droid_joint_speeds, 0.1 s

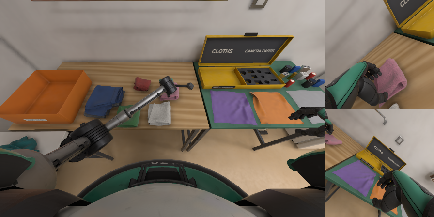R joints 35 137 -85 128 65 17 31, 265 -506 198, 25 0 -97, 97 -1 25, 35, tips 15 22 124, 21 72 126, 4 72 125, -12 72 122, -28 74 109. L joints 38 6 -55 82 -5 -71 55, 549 -37 64, 14 1 -99, -99 1 -14, 50, tips 15 -14 124, 21 -79 125, 4 -79 125, -12 -80 121, -27 -82 109. Torso joints 329. Base. Head 0 54. Camera 93 0 572, 54 0 -84, 0 -100 0

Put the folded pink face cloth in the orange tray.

[0.00, 0.00, 0.00, 0.00, 0.00, 0.00, 0.00, 0.63, 0.000, 0.000, 0.000, 0.000, 0.000, 0.000, 0.000, 0.000, 0.000, 0.000, 0.000, 0.000, 0.000, 0.000, 0.000, -0.01, -0.02, 0.00, -0.06, 0.01, 0.03, 0.00, 0.48, 0.000, 0.000, 0.000, 0.000, 0.000, 0.000, 0.000, 0.000, 0.000, 0.000, 0.000, 0.000, 0.000, 0.000, 0.000, 0.000, 0.000, 0.000, 0.00, 0.00, 0.00]
